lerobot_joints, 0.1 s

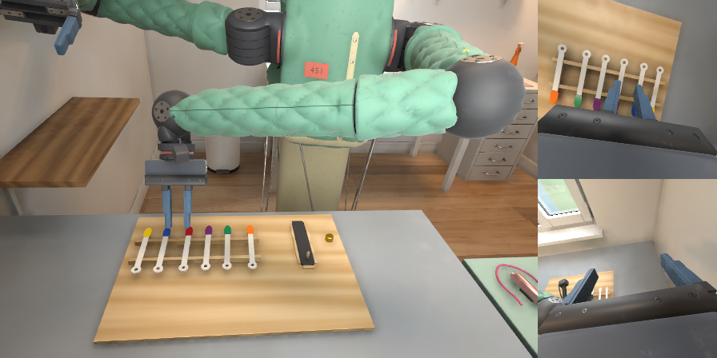R joints 71 108 -54 134 -103 40 26, 586 -543 401, 89 13 -43, 19 -98 10, 110. L joints 95 -5 -101 101 -113 91 118, 617 -308 89, 46 8 -88, 18 -98 0, 24. Torso joints 573. Camera 1120 -106 526, -84 -5 -54, -9 99 5
{"right_j1.pos": 71.4, "right_j2.pos": 108.1, "right_j3.pos": -53.9, "right_j4.pos": 133.6, "right_j5.pos": -102.9, "right_j6.pos": 40.1, "right_j7.pos": 26.1, "right_grip.pos": 100, "left_j1.pos": 94.6, "left_j2.pos": -4.6, "left_j3.pos": -100.8, "left_j4.pos": 101.1, "left_j5.pos": -113.2, "left_j6.pos": 90.7, "left_j7.pos": 118.0, "left_grip.pos": 22, "t1.pos": 572.7}

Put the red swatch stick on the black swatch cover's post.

{"right_j1.pos": 71.4, "right_j2.pos": 108.1, "right_j3.pos": -53.8, "right_j4.pos": 133.5, "right_j5.pos": -102.9, "right_j6.pos": 40.1, "right_j7.pos": 26.1, "right_grip.pos": 100, "left_j1.pos": 93.6, "left_j2.pos": -3.9, "left_j3.pos": -101.9, "left_j4.pos": 100.8, "left_j5.pos": -114.4, "left_j6.pos": 89.6, "left_j7.pos": 117.7, "left_grip.pos": 22, "t1.pos": 572.7}
